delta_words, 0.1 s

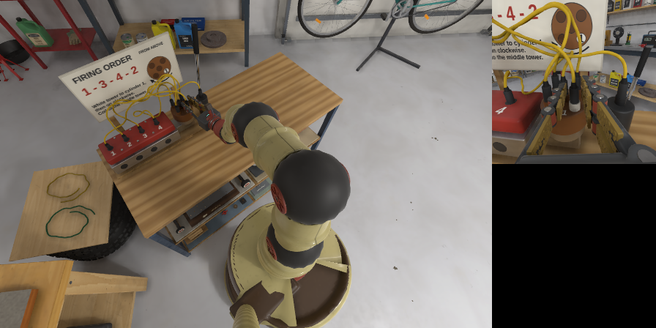R -264 783 740, -72 9 69, 69 -1 72, 26. Base. Camera 960, 0 88 48, 100 0 0

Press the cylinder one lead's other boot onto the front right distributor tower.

R left 1 down 1 away 1 tipaway 0 close 1 B500500500
